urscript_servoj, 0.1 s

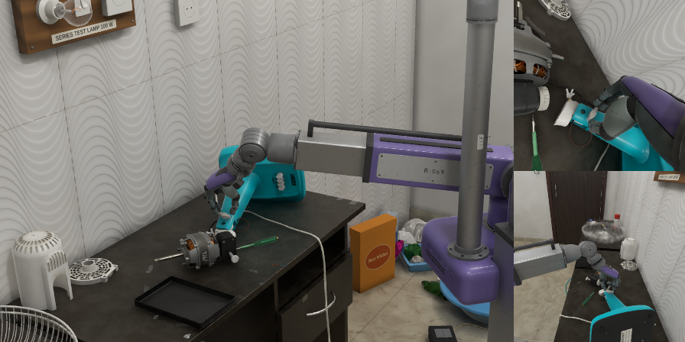R joints -71 96 141 -23 -64 14, 344 657 83, 22 -15 -96, 55 83 0, 28, tips 15 26 122, 24 69 123, 7 69 123, -9 32 78, -18 32 70. Torso joints 468. Camera -1461 875 898, 92 -16 -37, -19 -98 -5
servoj([-1.2384, 1.6749, 0.141, -0.4062, -1.1095, 0.2378])
rq_move(179)
set_thumb([0.015, 0.026, 0.122])
set_index([0.024, 0.069, 0.123])
set_middle([0.007, 0.069, 0.123])
set_ring([-0.009, 0.032, 0.078])
set_little([-0.018, 0.032, 0.070])
set_torso([0.468])

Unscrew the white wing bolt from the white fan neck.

servoj([-1.3212, 1.6454, 0.162, -0.7417, -1.2837, 0.8519])
rq_move(180)
set_middle([0.007, 0.069, 0.122])
set_little([-0.018, 0.033, 0.071])
